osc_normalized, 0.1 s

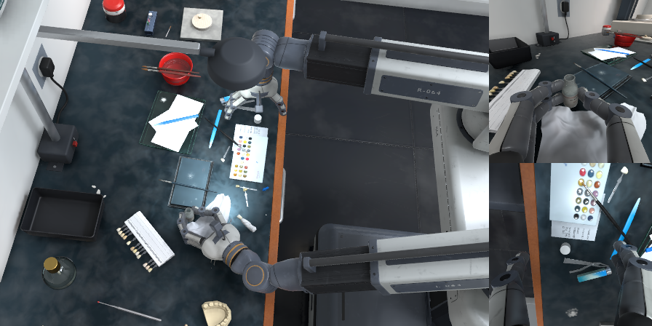R 566 -266 55, 0 0 -100, 99 14 0, 126, tips 0 -74 146, 12 73 147, -12 72 147. L 695 33 28, 72 -62 -30, -66 -75 -4, 17, tips 0 17 145, 12 -17 146, -12 -17 146. Camera 587 491 1180, -1 -47 -88, -99 -9 6

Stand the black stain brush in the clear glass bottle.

[0.011, 0.007, 0.000, -0.012, -0.008, -0.069, -0.69, 0.000, 0.006, 0.000, 0.000, 0.000, 0.000, 0.000, 0.000, 0.000, 0.000, 0.000, 0.000, 0.000, 0.000, 0.000, 0.98, 0.000, 0.000, 0.000, 0.000, 0.000, 0.000, 0.000, 0.000, 0.000]
